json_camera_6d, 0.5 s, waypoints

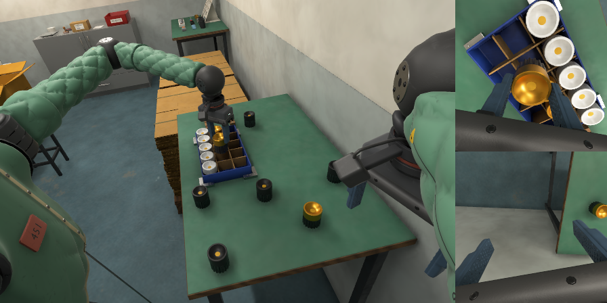R 219 104 350, 11 79 61, -44 -51 74, 110. L -28 -50 908, 12 79 61, -82 -27 50, 49. Base. Camera 638, -12 -79 -61
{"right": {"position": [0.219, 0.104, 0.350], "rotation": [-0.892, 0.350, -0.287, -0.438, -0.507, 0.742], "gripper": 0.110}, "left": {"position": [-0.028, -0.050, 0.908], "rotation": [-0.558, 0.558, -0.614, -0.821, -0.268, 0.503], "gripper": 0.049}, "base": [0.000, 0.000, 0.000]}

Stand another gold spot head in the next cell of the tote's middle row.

{"right": {"position": [0.219, 0.104, 0.350], "rotation": [-0.892, 0.350, -0.287, -0.438, -0.507, 0.742], "gripper": 0.110}, "left": {"position": [-0.023, -0.016, 0.934], "rotation": [-0.558, 0.558, -0.614, -0.821, -0.267, 0.504], "gripper": 0.039}, "base": [0.000, 0.000, 0.000]}
